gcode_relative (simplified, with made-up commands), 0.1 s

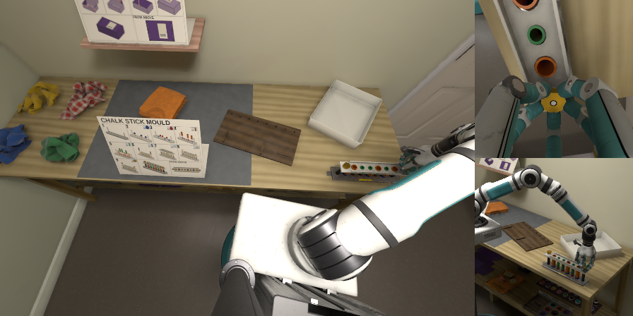R 483 -467 111, 0 0 -100, 53 -85 0, 22, tips 0 -19 146, 19 -5 146, 12 15 146, -12 16 146, -19 -6 146. Base. Head 12 64. Camera 4 196 895, 43 9 -90, 21 -98 0

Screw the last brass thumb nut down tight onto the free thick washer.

G91 G1 X0.0 Y0.0 Z0.0 A0.0 B0.0 C-11.2 S7.3
